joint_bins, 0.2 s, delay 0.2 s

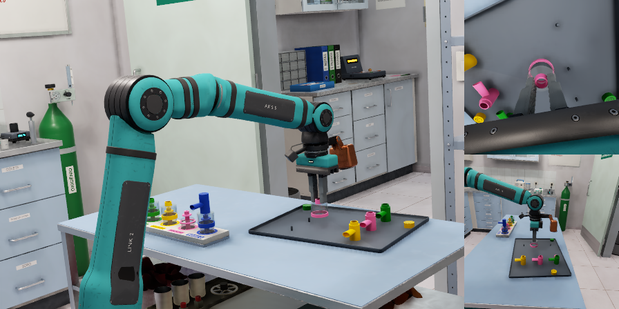R joints 9 10 95 0 74 -4, 746 -111 85, 0 0 -100, 9 100 0, 19. Camera -708 -1081 530, 74 65 -17, 64 -76 -8

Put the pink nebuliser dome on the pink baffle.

116 121 134 128 129 140 34
